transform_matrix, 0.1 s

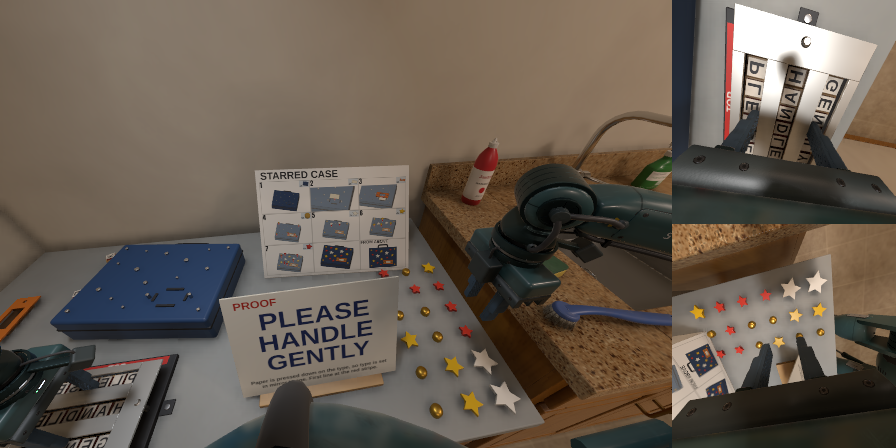R 303 -291 194, 0 0 -100, -100 1 0, 35. L 295 402 55, -1 0 -100, -100 1 1, 67. Base. Camera 114 -13 547, 77 -12 -62, -16 -99 0
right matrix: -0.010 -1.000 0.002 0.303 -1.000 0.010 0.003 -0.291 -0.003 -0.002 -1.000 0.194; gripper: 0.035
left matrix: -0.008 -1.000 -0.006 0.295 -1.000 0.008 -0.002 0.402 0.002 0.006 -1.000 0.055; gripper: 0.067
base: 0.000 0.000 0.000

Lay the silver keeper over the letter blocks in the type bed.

right matrix: -0.010 -1.000 0.002 0.302 -1.000 0.010 0.003 -0.291 -0.003 -0.002 -1.000 0.194
left matrix: -0.008 -1.000 -0.006 0.295 -1.000 0.008 -0.002 0.402 0.002 0.006 -1.000 0.052; gripper: 0.057
